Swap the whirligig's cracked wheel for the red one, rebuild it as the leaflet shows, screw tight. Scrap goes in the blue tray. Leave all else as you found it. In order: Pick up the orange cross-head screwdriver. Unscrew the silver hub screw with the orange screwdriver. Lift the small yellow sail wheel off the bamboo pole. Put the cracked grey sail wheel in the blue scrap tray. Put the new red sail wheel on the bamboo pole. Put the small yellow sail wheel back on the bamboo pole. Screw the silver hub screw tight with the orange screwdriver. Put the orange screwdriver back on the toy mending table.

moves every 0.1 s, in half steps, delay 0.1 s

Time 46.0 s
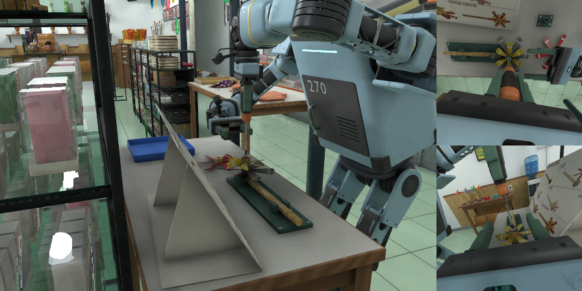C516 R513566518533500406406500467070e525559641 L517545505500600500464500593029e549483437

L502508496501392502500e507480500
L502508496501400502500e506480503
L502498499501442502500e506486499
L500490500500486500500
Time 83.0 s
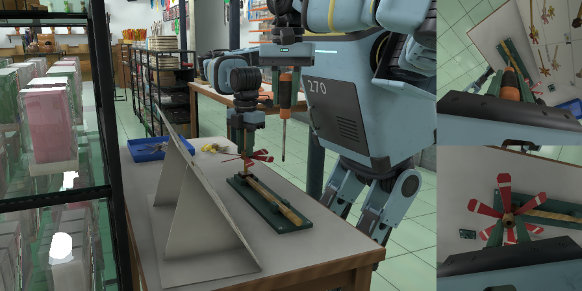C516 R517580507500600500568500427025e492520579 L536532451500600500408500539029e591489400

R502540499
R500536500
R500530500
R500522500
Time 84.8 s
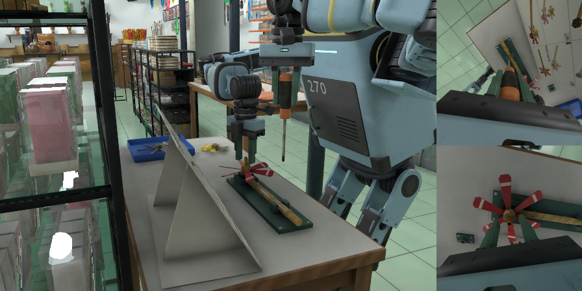C516 R517581508500600500566500425042e492521581 L536532451500600500408500539029e591489400

R484466560500522500500
R477498585502532499500
R474512596502536499500
R474512596500538500500e504498604
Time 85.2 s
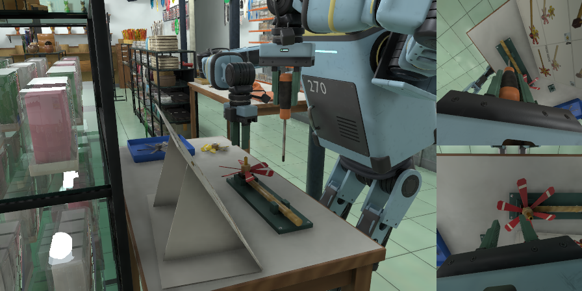C516 R512578524500600500549500413042e491519598 L536532451500600500408500539029e591489400

R474512596500538500500e512496606
R474512596500536500500e519498606
R474512596500536500500
R475512597502536499500
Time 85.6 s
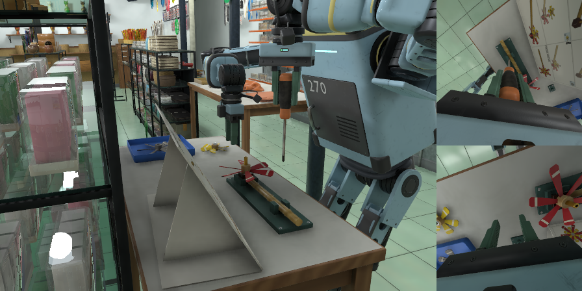C516 R507580546500600499522500402042e495519622 L536532451501600500408500539029e591489400

R474510596502536499500
R474512596500538500500
R474512596500538500500
R474512596502536499500
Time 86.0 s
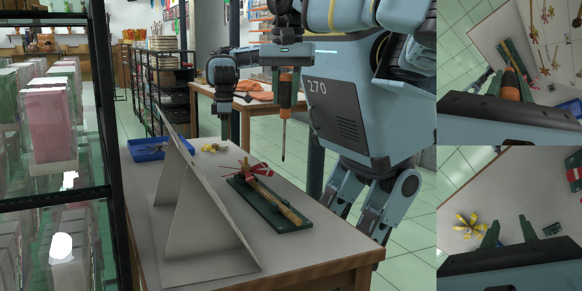C516 R501583567500600500493500400042e506518644 L536532451500600500408500539029e591489400

R474512596500532500500
R474514596500528500500
R475514590500520500500
R478514579
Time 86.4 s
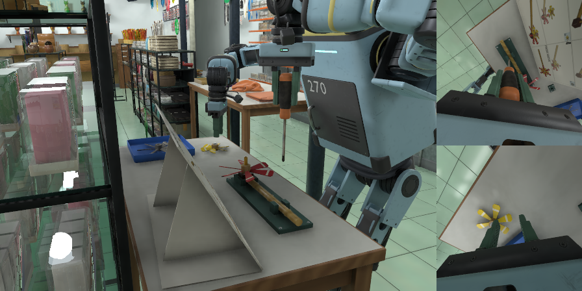C516 R496586588500600499472499404042e521516659 L536532451500600500408500539029e591489400

R484512560503502501500
R488510544
R492506523
R497502506500500500500
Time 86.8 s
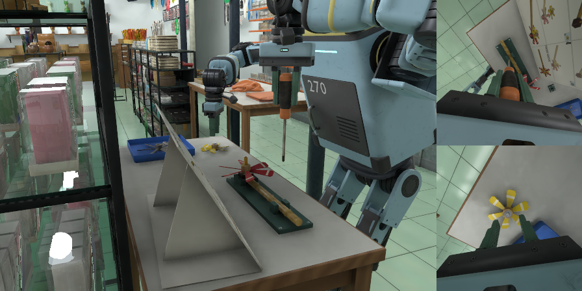C516 R493588598500600500471500404042e527514664 L536532451500600500408500539029e591489400

hold
hold
R500516500
R501534502
R501542502
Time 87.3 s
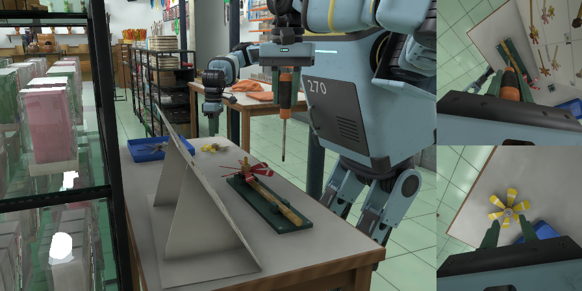C516 R493590598500600500471500404042e526515664 L536532451500600500408500539029e591489400

R501542502500502500500
R500538500e492506493
R500530500e493502495
R500514500
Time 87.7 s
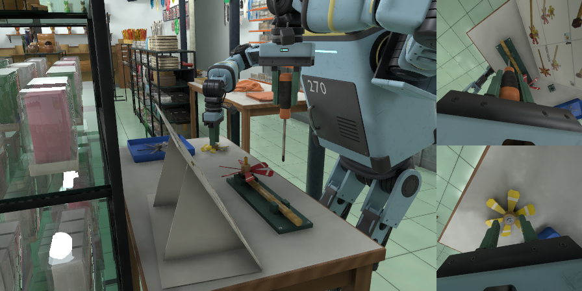C516 R493599598500600500470500405042e525517662 L536532451500600500408500539029e591489400

hold
hold
hold
R500500500500500500460
R500500500500500500460
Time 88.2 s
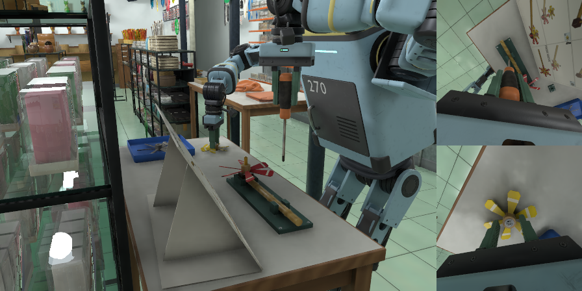C516 R493600598500600500470500404042e525517662 L536532451500600500408500539029e591489400

R500500500500500500465
hold
hold
hold
R501476497
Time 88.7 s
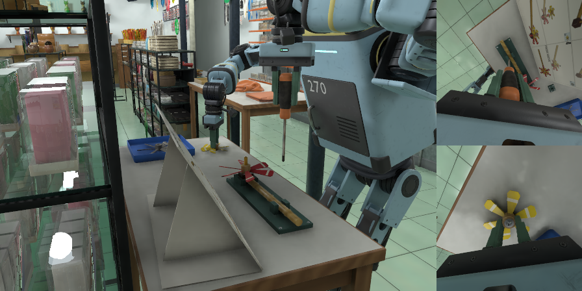C516 R493600598500600500470500405025e525517662 L536532451500600500408500539029e591489400

R502450492
R505430481
R509424467
R516442443
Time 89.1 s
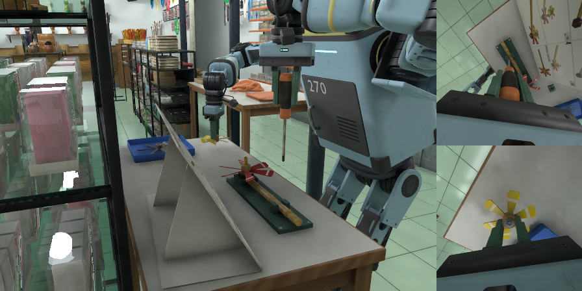C516 R494586594500600500470500405025e525514663 L536532451500600500408500539029e591489400

R522466418
R526480404e432506442
R525484403e430502430
R525486403
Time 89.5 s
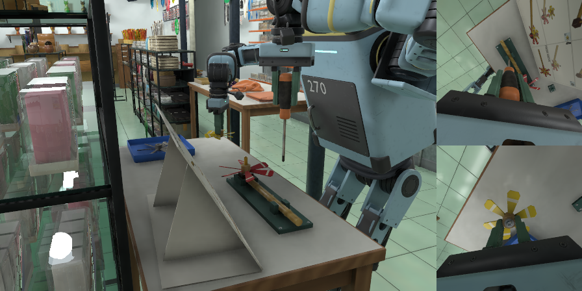C516 R499580575500600501470501404025e511515650 L536532451501600500408500539029e591489400

R526486404497500499500
R526486404
R528486404
R525486403
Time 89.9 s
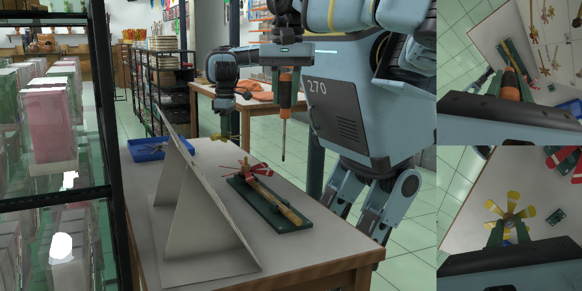C516 R505577553500600500470500405025e498518630 L536532451501600500408500539029e591489400

R525486403e463498395
R526486404
R527486406499496498500
R525490410500476500500
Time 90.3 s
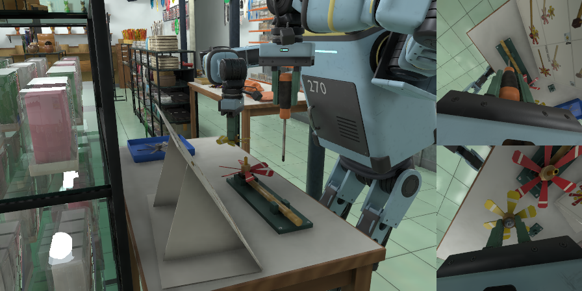C516 R510574532500600500471500404025e491518606 L536532451501600500408500539029e591489400

R521494419498456501500
R517498437498440501500
R513500451500432500500
R512502456500428500500
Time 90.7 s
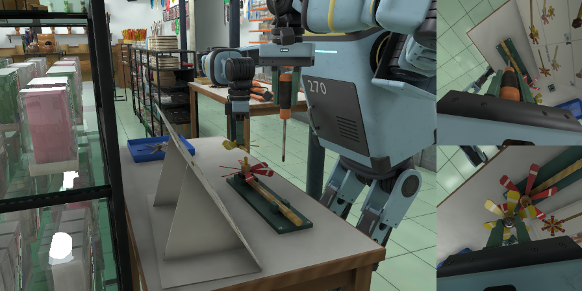C516 R514574517500600500514500401025e491517590 L536532451501600500408500539029e591489400

R513502458500430500500
R510502462498436501500
R509504467498444501500
R505512476498460501500
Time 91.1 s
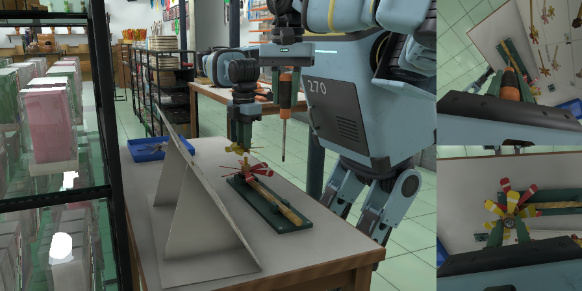C516 R516574508500600500559500419025e492517581 L536532451500600500408500539029e591489400

R504518486500476500500
R501514495500490500500
hold
hold
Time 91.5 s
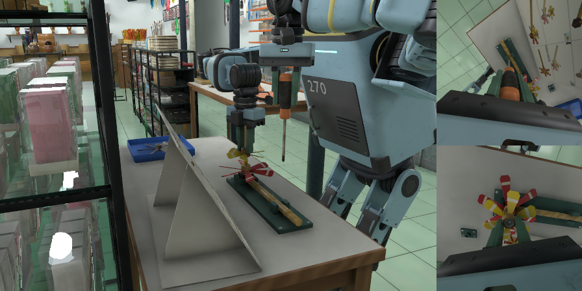C516 R517577507500600500568500426025e492518580 L536532451500600500408500539029e591489400

hold
R500502500
R500506500
R500510500
R500512500
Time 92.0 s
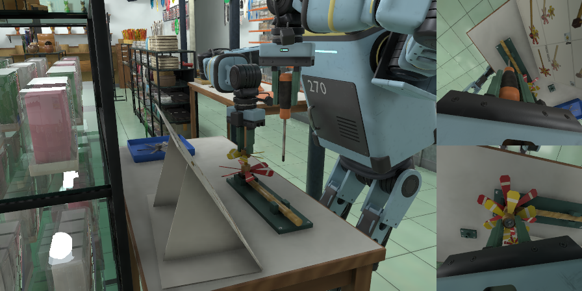C516 R517578507500600500567500426025e492519580 L536532451500600500408500539029e591489400

hold
hold
hold
R502504499500516500500
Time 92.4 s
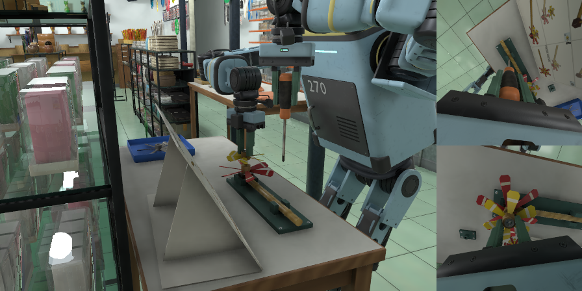C516 R517579507500600500567500426025e492520580 L536532451500600500408500539029e591489400

R500508500500532500500
R500508500500534500500
R500508500500528500500
R500508500500516500500
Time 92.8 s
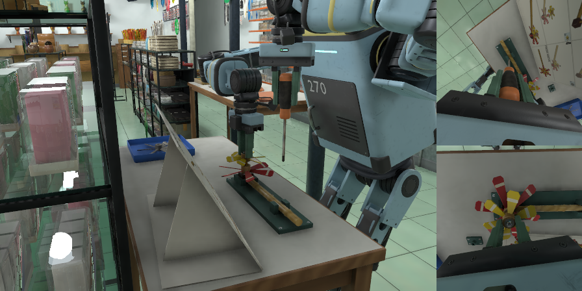C516 R517581507500600500549500413025e492521580 L536532451500600500408500539029e591489400

R500508500500506500500
R500508500
R500508500
R500508500
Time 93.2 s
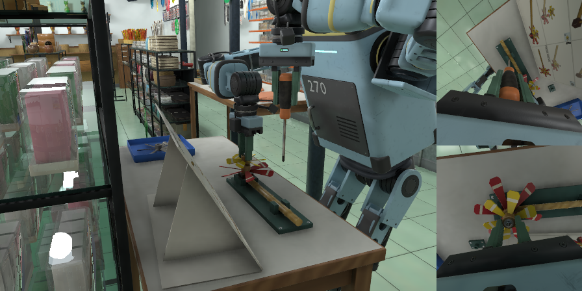C516 R517583507500600500546500411025e493522580 L536532451500600500408500539029e591489400

R500508500
hold
R500502500
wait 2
R500500500500500500540
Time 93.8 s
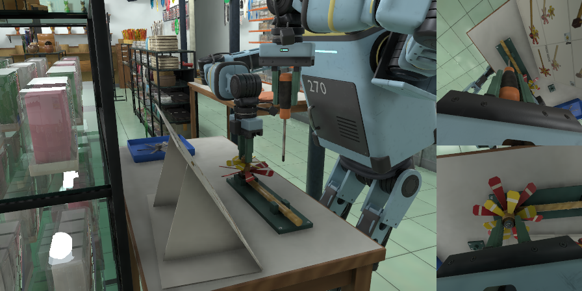C516 R517584507500600500546500411025e493523580 L536532451500600500408500539029e591489400

R500500500500500500540
R500500500500500500539
hold
hold
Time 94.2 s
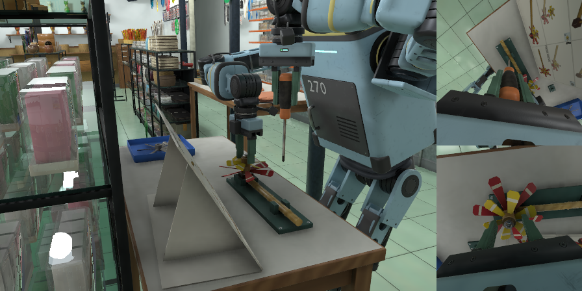C516 R517584507500600500546500411067e493523580 L536532451500600500408500539029e591489400

hold
R500496500
R500476500
R501458502499504498500
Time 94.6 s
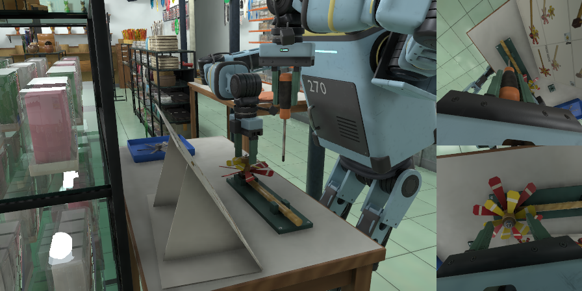C516 R517582507500600500546500411070e493522580 L536532451501600500408500539029e591489400

R499458503490512494500e492478523
R499470505482522492500
R497480506473534485500
R498486508465542479500
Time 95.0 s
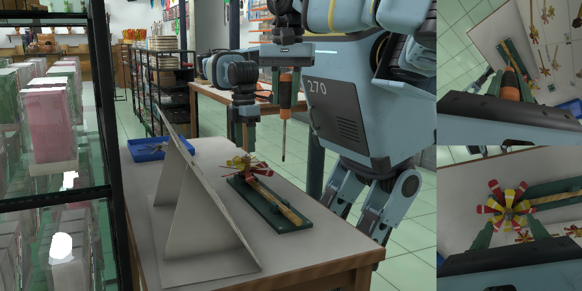C516 R517575507505599486530485406070e491521589 L536532451500600500408500539029e591489400

R498486508460550470500
R496484509456554463500 L499500505
R495486512457552458500 L492502523
R496486514459548452500 L485504543
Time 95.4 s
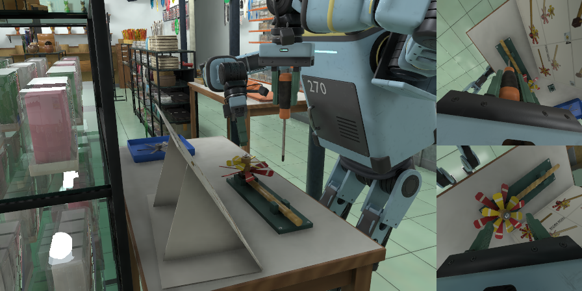C516 R516571509518586452485454413070e495531612 L536532453500600500408500539029e589489401

R496486514460546447500 L478506566e445480529
R495488515463542443500 L472508580501500502500
R495488515465536439500 L470510589
R496490516465532435500 L469512591
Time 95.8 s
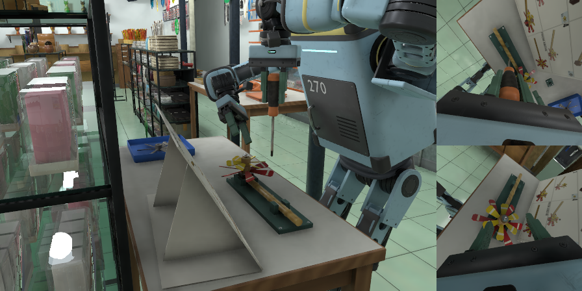C516 R515568513528557423438450440070e505540631 L530534470500600500408500539029e575486409

R494492517466528432500 L469510591
R494494517468522431500 L469510591e431486565
R494494517469516435500 L468510590
R496496516472510440500 L471510586
